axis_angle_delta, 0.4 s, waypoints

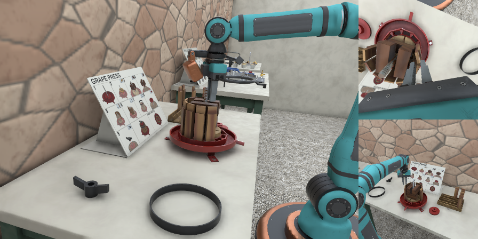R 531 29 215, 0 0 -100, -43 90 0, 14. Base. Camera 465 961 418, 18 -94 -30, -98 -20 5

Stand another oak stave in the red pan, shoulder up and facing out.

position: 3.6 -8.0 5.9; rotation: 0.00 -0.01 1.00 13.8; gripper: 2.7
base: 0.0 0.0 0.0
